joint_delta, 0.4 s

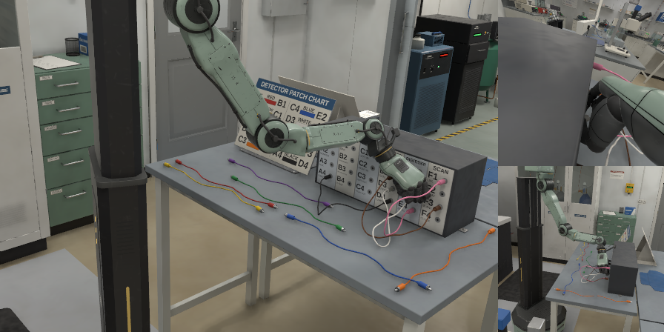R joints -3 27 65 -34 -67 90, 771 -56 86, 34 11 -93, 30 -96 0, 0, tips 20 42 129, 25 67 131, 8 54 76, -13 51 68. Torso joints 808. Base. Camera -265 -1411 831, 32 87 -37, 95 -32 4

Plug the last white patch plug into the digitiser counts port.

R496514477496507509500t505516492i502484490m500500500r500500501 B500500500
